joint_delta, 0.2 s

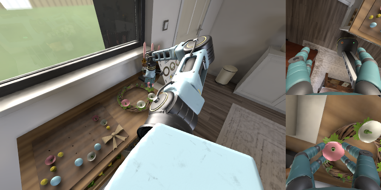R joints 38 111 -68 84 -69 65 59, 269 -658 92, 0 0 -100, -6 100 0, 37, tips 19 -26 130, 19 27 131, -19 26 130, -19 -27 130. L joints 119 81 -92 126 -70 108 -42, 345 305 283, 0 0 -100, 0 -100 0, 112, tips 19 66 131, 19 -66 131, -19 -66 131, -19 66 131. Torso joints 699. Base. Head -67 45. Camera 83 -76 582, 28 -65 -71, -92 -39 0

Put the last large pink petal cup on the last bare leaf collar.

R501506496507503496500485t499507499i501489497m501490497r501511497 B500500500
